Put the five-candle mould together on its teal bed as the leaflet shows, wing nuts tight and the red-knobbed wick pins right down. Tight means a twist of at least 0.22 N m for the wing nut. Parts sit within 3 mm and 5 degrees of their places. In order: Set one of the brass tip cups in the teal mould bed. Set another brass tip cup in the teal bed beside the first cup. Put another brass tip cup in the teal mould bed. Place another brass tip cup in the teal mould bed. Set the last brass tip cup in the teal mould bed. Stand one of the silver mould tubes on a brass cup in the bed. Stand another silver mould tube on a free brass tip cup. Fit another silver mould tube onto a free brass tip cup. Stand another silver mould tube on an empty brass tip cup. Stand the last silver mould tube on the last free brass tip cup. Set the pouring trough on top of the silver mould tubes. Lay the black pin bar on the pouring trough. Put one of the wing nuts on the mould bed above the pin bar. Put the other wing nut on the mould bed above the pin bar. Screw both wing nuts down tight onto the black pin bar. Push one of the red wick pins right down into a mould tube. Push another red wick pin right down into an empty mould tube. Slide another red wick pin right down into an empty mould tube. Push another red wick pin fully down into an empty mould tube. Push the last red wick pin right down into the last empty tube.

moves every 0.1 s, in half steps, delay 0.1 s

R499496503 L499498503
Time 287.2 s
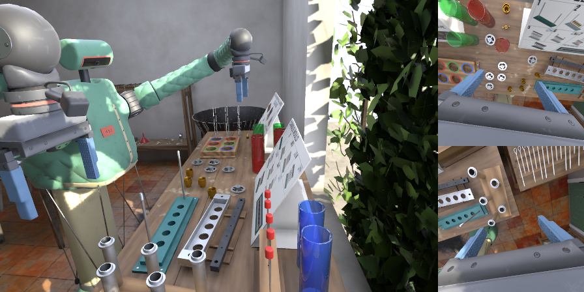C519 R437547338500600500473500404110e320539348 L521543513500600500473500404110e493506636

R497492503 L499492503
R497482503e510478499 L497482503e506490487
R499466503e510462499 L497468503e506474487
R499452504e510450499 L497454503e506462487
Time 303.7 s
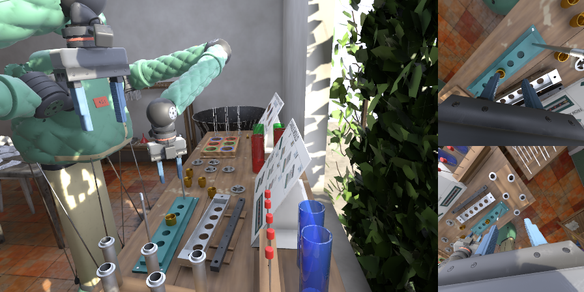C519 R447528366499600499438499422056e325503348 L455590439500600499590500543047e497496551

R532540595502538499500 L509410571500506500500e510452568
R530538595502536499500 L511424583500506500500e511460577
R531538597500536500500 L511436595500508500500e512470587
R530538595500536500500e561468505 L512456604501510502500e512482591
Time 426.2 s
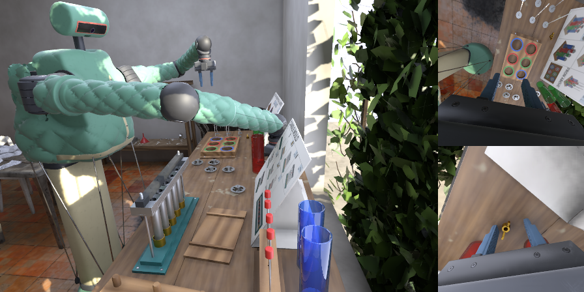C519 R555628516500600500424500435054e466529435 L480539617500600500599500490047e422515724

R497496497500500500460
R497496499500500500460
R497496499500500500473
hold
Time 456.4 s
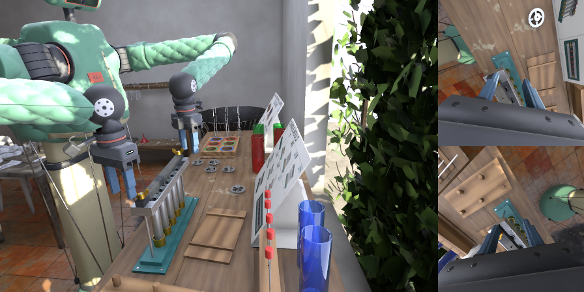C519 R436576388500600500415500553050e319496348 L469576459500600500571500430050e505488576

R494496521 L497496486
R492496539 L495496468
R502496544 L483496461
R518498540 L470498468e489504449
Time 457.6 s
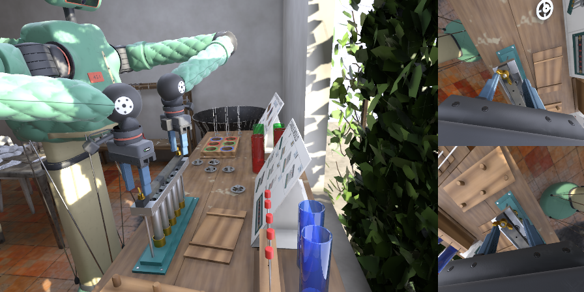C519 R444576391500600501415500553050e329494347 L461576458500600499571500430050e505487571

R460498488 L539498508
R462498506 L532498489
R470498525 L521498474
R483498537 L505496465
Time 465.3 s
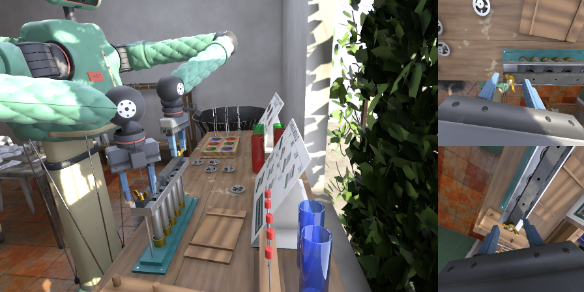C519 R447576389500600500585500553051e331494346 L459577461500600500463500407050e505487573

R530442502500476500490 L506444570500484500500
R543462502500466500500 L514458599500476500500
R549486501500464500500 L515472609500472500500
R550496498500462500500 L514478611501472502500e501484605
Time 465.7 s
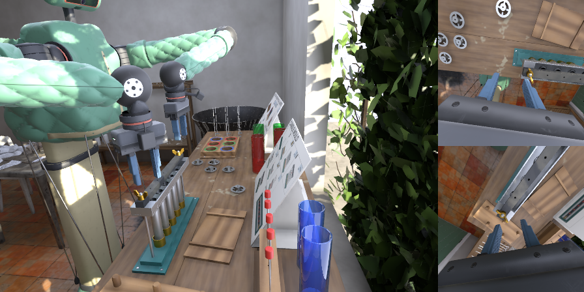C519 R454567389500600500573500568041e335492346 L461567476500600500476500403050e506481588

R551498495500460500500e564490502 L512478612501472502500
R549498496500462500500e562484502 L510476611502472499500
R548496499500462500500 L510474611502472499500
R546498499500462500500 L510476613500472500500
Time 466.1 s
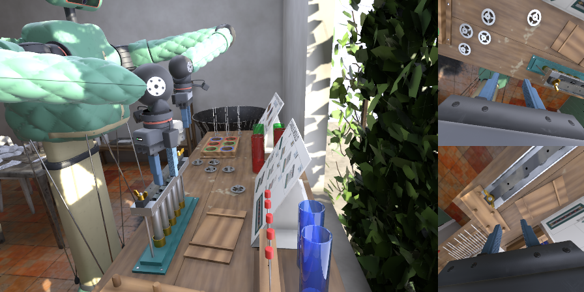C519 R465568388500600500551500586041e346490346 L464562500500600500497500400050e505476612

R549496500499462498500 L513476614500472500500
R551496500499462498500 L514478616501472502500e466496623
R551496500500462500500 L512476612501472502500e459494617
R550496498500462500500 L514476609502472499500e455500616
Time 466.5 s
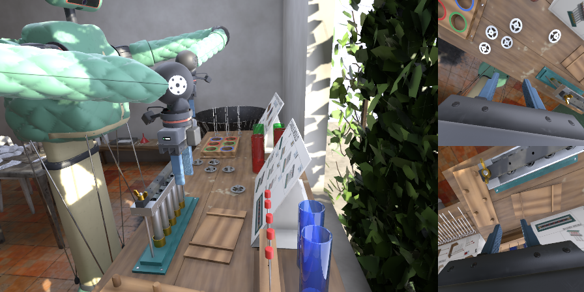C519 R475568387500600500528500596041e356489347 L467558521500600499515499401050e499474640

R550498498499460498500 L515476613502470499500e445502618
R550498498499460498500 L513478614502470499500e436502625
R550496498497462499500 L512476612500472500500e428508619
R550496498498462501500 L511476614500472500500e419516618
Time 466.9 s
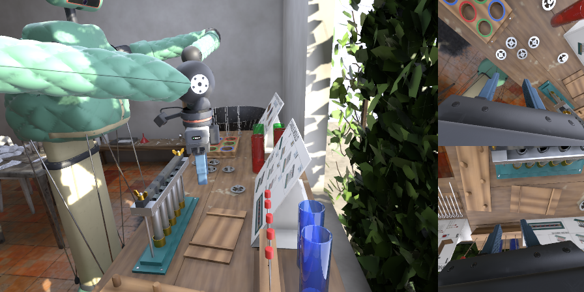C519 R487568386500600501495499600041e366488349 L471553547500600500538499408050e487474667

R550496498500462500500 L514476616502472499500e414516613
R551496500500460500500 L514476616503472501500e408522609
R551498500499460498500 L513476614501472502500e401524601
R550498498499462498500 L515476613500470500500
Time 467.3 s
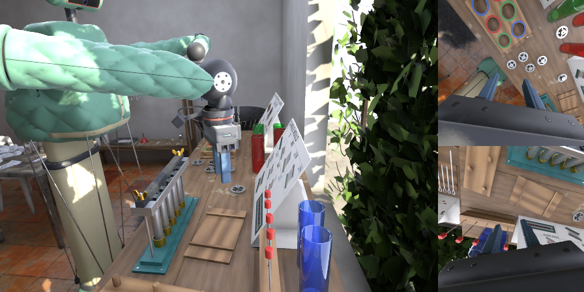C519 R499568386500600500467500594041e377487352 L474548571500600500557500418050e467477694

R549498496500462500500 L514476611502472499500
R550496498500462500500e563500523 L512476610502472499500
R550498498499462498500e561500524 L514476609502472499500
R549498496499462498500e559504525 L512478606502474499500
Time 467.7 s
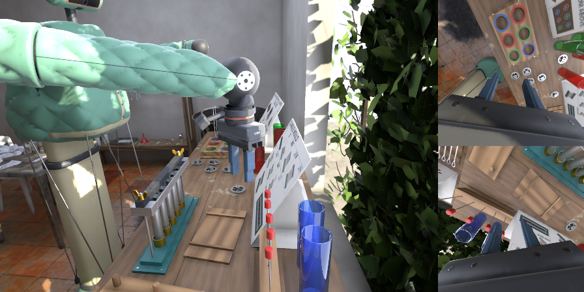C519 R510568385500600500442499581041e387487355 L477544595500600499573500432050e441485714

R549502494500462500500e560506526 L512480599500474500500
R545504495500466500500e560512526 L509482577500480500500
R535510499499470498500e547512522 L506486555502486499500
R522512497499482498500 L505490532502492499500
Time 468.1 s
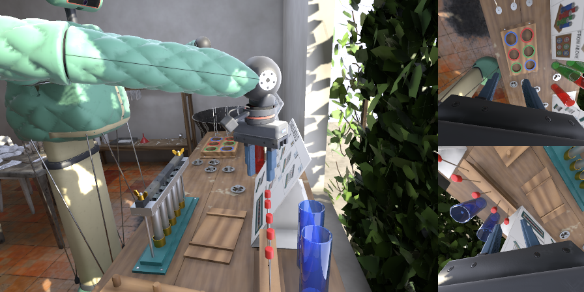C519 R520569384500600500422499563041e397488359 L479540614500600499583499444050e420494725

R509510497500492500500 L501492516502496499500
R499504496500498500500 L497494505502498499500
hold
R496496499
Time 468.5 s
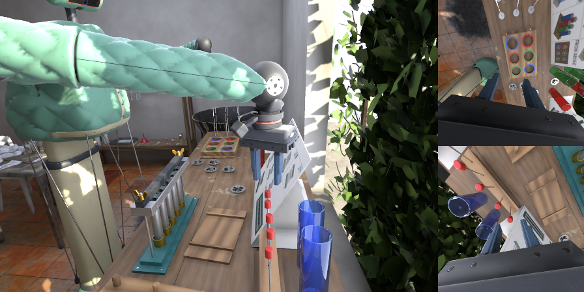C519 R523571384500600500418500558041e400489361 L480539618500600500585500447050e416496727

hold
hold
hold
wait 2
R496498495 L496498495
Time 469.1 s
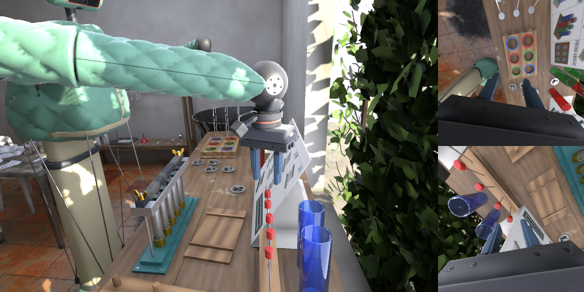C519 R523571384500600500418500558041e400489361 L480539618500600500585500447050e416496727

L496498493
L496496495
hold
hold
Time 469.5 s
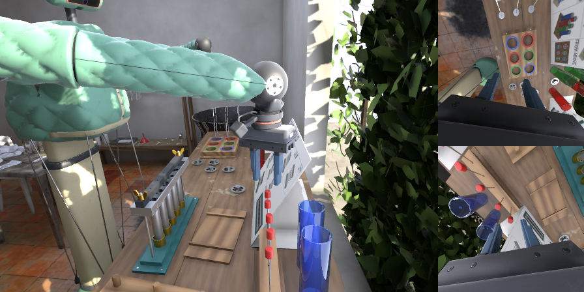C519 R522571384500600500418500558041e400489361 L480539617500600500585500447050e416495726

R497498499
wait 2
R497514499
R497528499
R498538501
R500534500
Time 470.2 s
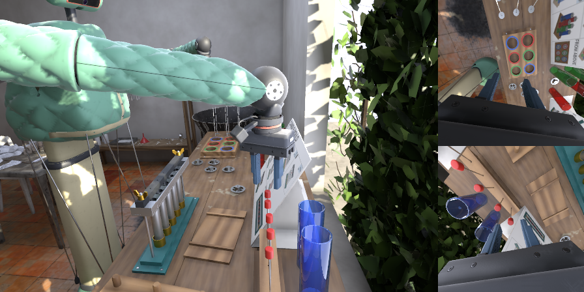C519 R522574384500600500418500558041e400490361 L480539617500600500585500447050e416495726

R499526498
R497514499
hold
hold
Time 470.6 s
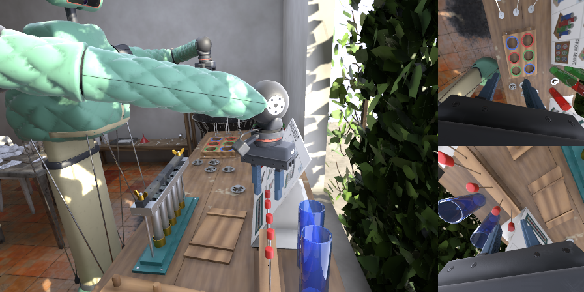C519 R523580383500600500418500558041e401493361 L480539617500600500585500447050e416495726

R497496499500500500460
hold
hold
hold
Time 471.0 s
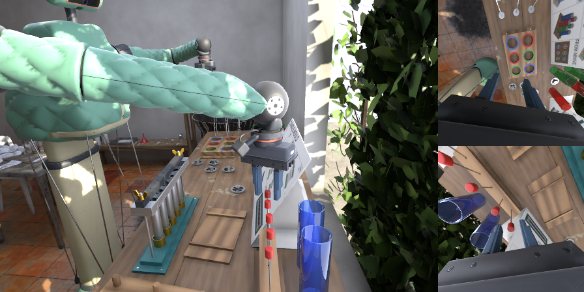C519 R523580384500600500418500558026e401493361 L480539617500600500585500447050e416495726

hold
hold
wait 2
R497482499
R497464499
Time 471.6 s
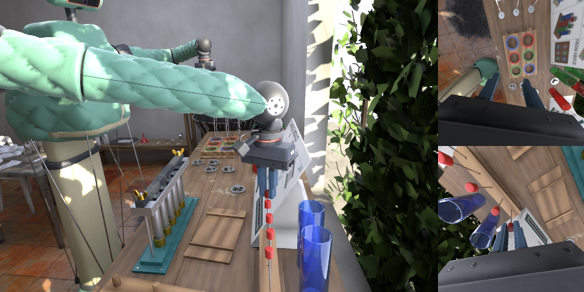C519 R523580384500600500418500558013e401493361 L480539617500600500585500447050e416495726

R497440499
R497426499
R497416499e504468505
R496422499e506468506
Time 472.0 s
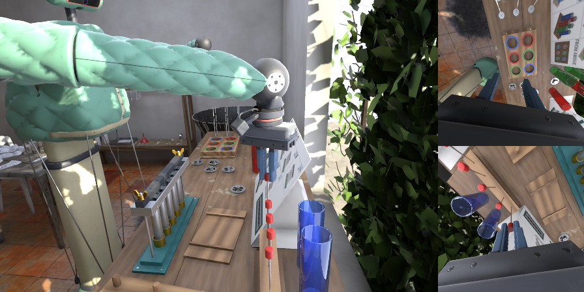C519 R523567383500600500418500558013e400489361 L480539617500600500585500447050e416495726

R498436501
R497454499500500500500
R497472499
R497484499
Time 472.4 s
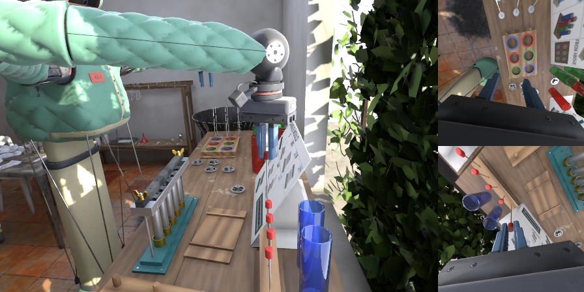C519 R523556384500600500418500558013e399483361 L480539617500600500585500447050e416496726

R497490499
hold
hold
hold
R491484505
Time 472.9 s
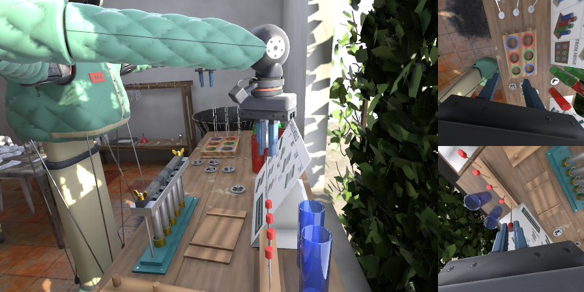C519 R523554384500600500418500558013e398483361 L480539617500600500585500447050e416496726

R482472515500496500500
R459466535500492500500
R437468557500488500500
R426468567500486500500
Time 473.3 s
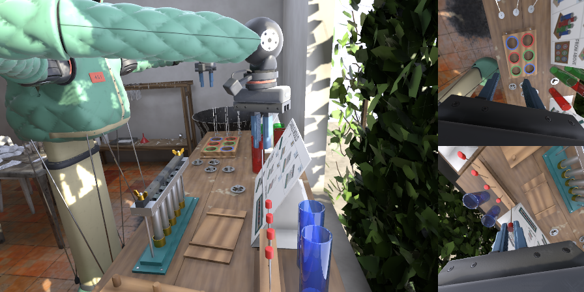C519 R519550387500600500417500555013e395481359 L480539617500600500585500447050e416496726

R424466570500486500500e469484489
R423466572500486500500
R425466572503486501500
R426468569503486501500
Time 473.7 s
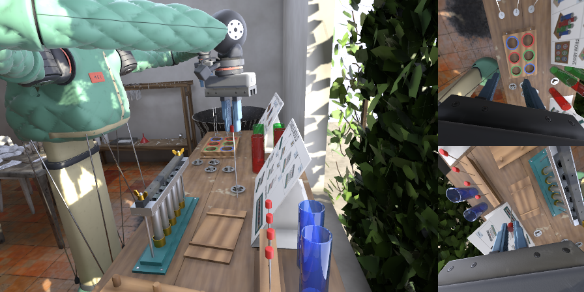C519 R503543403501600499411502546013e385478356 L480539617500600500585500447050e416496726

R426468569501486502500
R422466570501486502500e484486497
R423464572500484500500e484484497
R423466572500486500500e489490497
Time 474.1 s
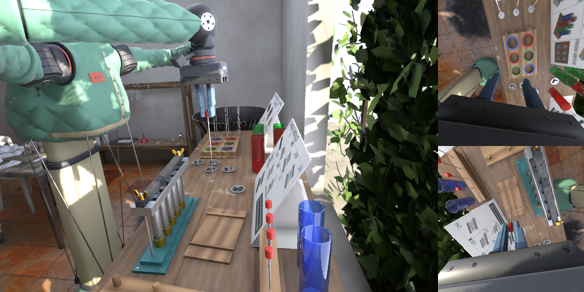C519 R488536418501600499407501537013e378476353 L480539617500600500585500447050e417495726

R423466572501486502500e494488500
R423466572501484502500e496486501
R425468572503484501500e499486503
R428472568503486501500
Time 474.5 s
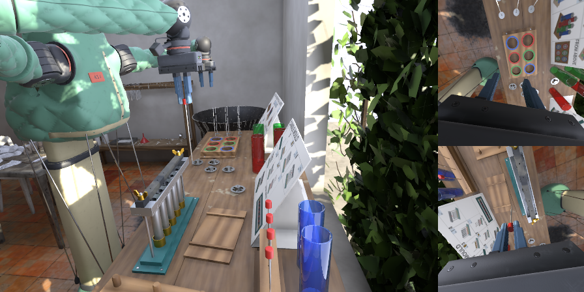C519 R472529433501600499403501526013e374473353 L480539617500600500585500447050e417495726

R434476560500488500500
R448490547500490500500
R464502531
R480508515501498502500
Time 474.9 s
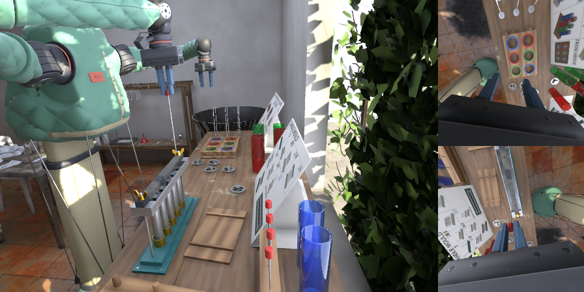C519 R459525446502600499401502517013e373471353 L480539617500600500585500447050e417495726

R491508505
R496506499
hold
hold
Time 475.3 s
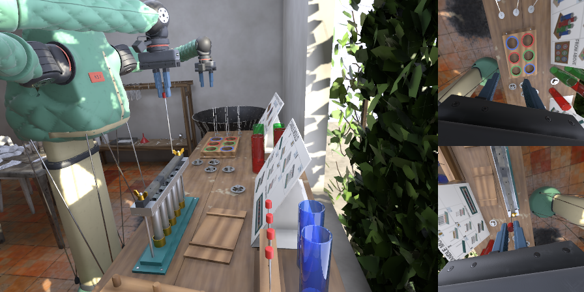C519 R457527448501600499401501516013e374472353 L480539617500600500585500447050e417495726

hold
hold
hold
hold
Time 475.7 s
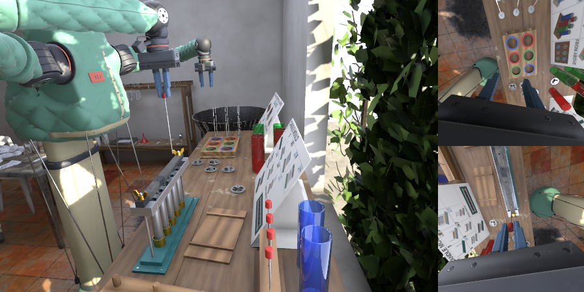C519 R456527448501600499401501516013e374472353 L480539617500600500585500447050e417495726

hold
R497498499
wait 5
R497510499
R497520499e509504501
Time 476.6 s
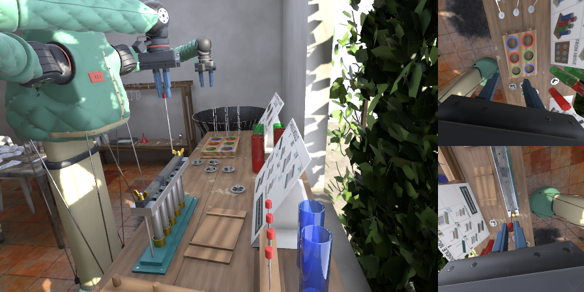C519 R457528449501600499401501516013e374472353 L480539617500600500585500447050e417495726

R497526499e509506501
R497524499e509506501
R497518499
R497512499
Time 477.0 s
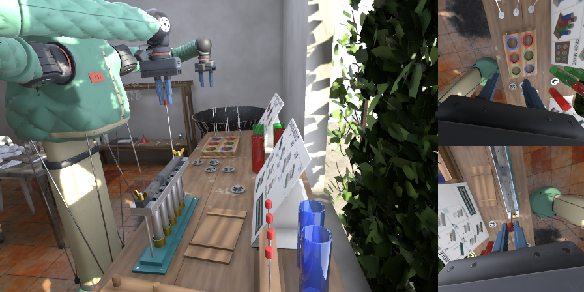C519 R457533449501600499401501516013e374473353 L480539617500600500585500447050e417495726

hold
hold
hold
R497516499
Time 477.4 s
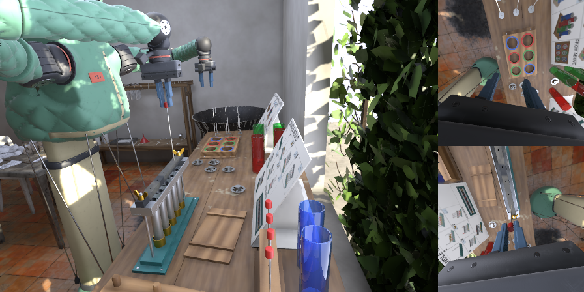C519 R457534449501600499401501516013e375473353 L480539617500600500585500447050e417495726

R497536499
R497554499
R495568497501498497500
R495574497e511528501
